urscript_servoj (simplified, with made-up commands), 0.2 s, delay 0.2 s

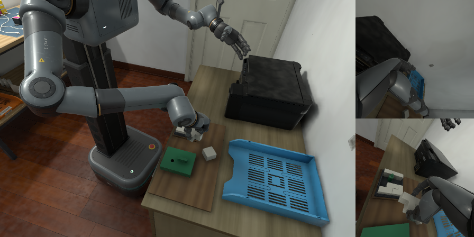R joints 38 52 -58 101 78 -46 -31, 534 -100 106, 1 1 -100, 28 96 1, 24, tips 18 18 124, 26 72 126, 6 44 75, -13 41 66. L joints -12 56 -11 133 31 -27 127, 544 199 355, 45 -89 -10, -80 -45 41, 96, tips 17 13 122, 29 -106 123, 6 -107 125, -18 -107 121. Torso joints 734. Base. Camera 711 -608 718, -32 63 -71, 87 48 4
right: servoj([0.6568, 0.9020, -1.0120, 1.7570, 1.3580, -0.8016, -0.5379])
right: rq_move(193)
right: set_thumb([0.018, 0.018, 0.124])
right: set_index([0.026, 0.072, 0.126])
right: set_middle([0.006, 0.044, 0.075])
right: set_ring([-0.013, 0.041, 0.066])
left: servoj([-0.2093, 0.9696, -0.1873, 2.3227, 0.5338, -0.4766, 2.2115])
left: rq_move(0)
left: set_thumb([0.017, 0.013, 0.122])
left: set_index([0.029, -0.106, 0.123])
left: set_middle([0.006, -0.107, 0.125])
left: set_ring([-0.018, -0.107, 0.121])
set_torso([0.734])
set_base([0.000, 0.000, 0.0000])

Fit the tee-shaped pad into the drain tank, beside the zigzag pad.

right: servoj([0.8146, 0.7287, -1.0302, 1.5279, 1.7162, -1.2039, -1.2894])
right: rq_move(232)
right: set_thumb([0.019, 0.026, 0.123])
right: set_index([0.025, 0.066, 0.125])
left: servoj([-0.2092, 0.9722, -0.1858, 2.3233, 0.5367, -0.4761, 2.2118])
set_base([0.000, 0.000, 0.0002])
